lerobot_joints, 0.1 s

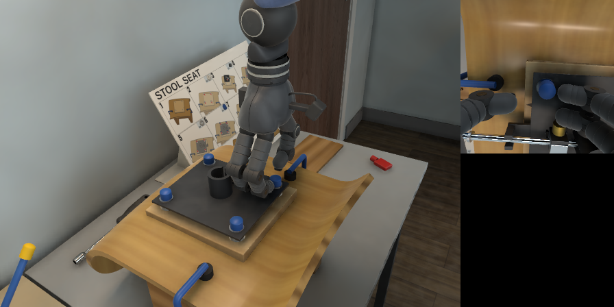R joints 17 127 -24 132 -63 23 85, 406 -608 228, 0 0 -100, 78 63 0, 44, tips 0 -34 158, 15 32 160, -15 33 160. Torso joints 600. Base. Camera 601 -107 625, -21 -81 -54, -95 29 -7
{"j1.pos": 17.2, "j2.pos": 126.6, "j3.pos": -24.2, "j4.pos": 132.0, "j5.pos": -63.1, "j6.pos": 22.7, "j7.pos": 85.4, "grip.pos": 29, "thumb_x.pos": 0.0, "thumb_y.pos": -34.5, "thumb_z.pos": 158.3, "index_x.pos": 15.2, "index_y.pos": 32.1, "index_z.pos": 159.8, "middle_x.pos": -15.2, "middle_y.pos": 32.6, "middle_z.pos": 159.8, "t1.pos": 600.4, "forward.pos": 0.0, "left.pos": 0.0, "turn_left.pos": 0.0}

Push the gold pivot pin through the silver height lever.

{"j1.pos": 17.0, "j2.pos": 126.5, "j3.pos": -24.2, "j4.pos": 131.6, "j5.pos": -63.1, "j6.pos": 22.7, "j7.pos": 85.1, "grip.pos": 29, "thumb_x.pos": 0.0, "thumb_y.pos": -34.5, "thumb_z.pos": 158.2, "index_x.pos": 15.2, "index_y.pos": 32.0, "index_z.pos": 159.8, "middle_x.pos": -15.2, "middle_y.pos": 33.4, "middle_z.pos": 159.9, "t1.pos": 600.4, "forward.pos": 0.0, "left.pos": 0.0, "turn_left.pos": 0.0}
